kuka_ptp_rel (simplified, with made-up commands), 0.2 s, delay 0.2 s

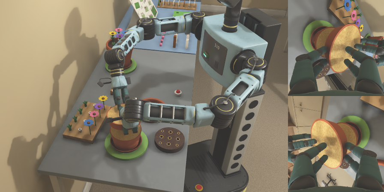R joints 88 15 -87 64 -68 62 -42, 580 61 189, 5 61 -79, -7 -79 -61, 43, tips 18 -30 131, 19 29 131, -19 29 131, -19 -30 131. L joints 82 36 -75 59 -65 84 -74, 590 157 190, -6 -61 -79, -7 -79 61, 42, tips 19 30 131, 19 -28 131, -19 -29 131, -19 30 131. Torso joints 680. Base. Camera 833 1012 1038, -27 -73 -63, -94 34 0

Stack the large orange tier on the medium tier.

R: PTP_REL {A1 -0.35, A2 0.42, A3 -0.19, A4 0.69, A5 -0.22, A6 -0.46, A7 0.10}
R: GRIP(28.4)
R: SET_index({index_x 0.0, index_y 1.1, index_z 1.2})
L: PTP_REL {A1 -0.49, A2 0.18, A3 -0.07, A4 0.51, A5 -0.10, A6 -0.53, A7 0.00}
L: GRIP(27.3)
